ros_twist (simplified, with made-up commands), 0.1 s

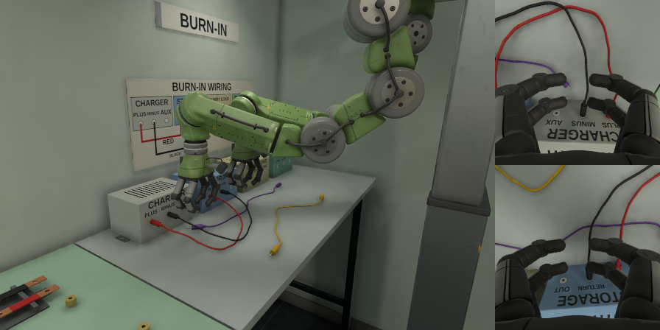R 443 128 80, 1 0 -100, 9 100 0, 28, tips 18 -22 130, 18 22 130, -18 21 131, -18 -22 131. L 436 354 82, 1 0 -100, -7 100 0, 27, tips 19 22 131, 18 -22 130, -18 -22 131, -18 22 130. Base. Camera -92 898 397, 55 -80 -25, -82 -57 1

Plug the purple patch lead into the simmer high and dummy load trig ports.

right_twist: {linear: {x: -0.017, y: -0.115, z: 0.003}, angular: {x: -0.01, y: 0.00, z: -0.60}}
right_gripper: {position: 0.027}
right_thumb: {thumb_x: 0.000, thumb_y: 0.000, thumb_z: 0.000}
right_index: {index_x: 0.000, index_y: 0.000, index_z: 0.000}
right_middle: {middle_x: 0.000, middle_y: 0.000, middle_z: 0.000}
right_ring: {ring_x: 0.000, ring_y: 0.000, ring_z: 0.000}
left_twist: {linear: {x: -0.014, y: -0.088, z: 0.006}, angular: {x: 0.02, y: 0.03, z: 0.68}}
left_gripper: {position: 0.027}
left_thumb: {thumb_x: 0.000, thumb_y: 0.000, thumb_z: 0.000}
left_index: {index_x: 0.000, index_y: 0.000, index_z: 0.000}
left_middle: {middle_x: 0.000, middle_y: 0.000, middle_z: 0.000}
left_ring: {ring_x: 0.000, ring_y: 0.000, ring_z: 0.000}
cmd_vel: {linear: {x: 0.000, y: 0.000}, angular: {z: 0.00}}
